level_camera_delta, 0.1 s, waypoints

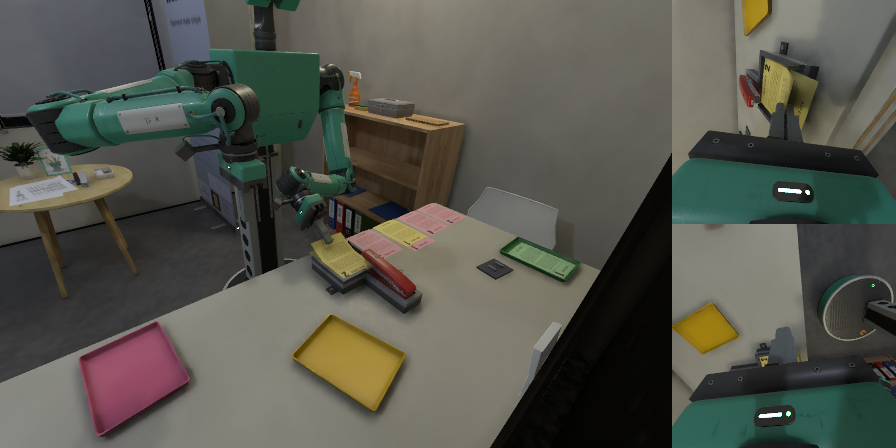R -172 291 549, 0 100 0, -64 0 77, 0. L -8 442 699, 54 54 -65, -35 84 42, 2. Base. Camera 1361, 2 49 87, 100 -4 0

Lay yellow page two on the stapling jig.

R500500500500499500501 L502500501500500499498 B500500500
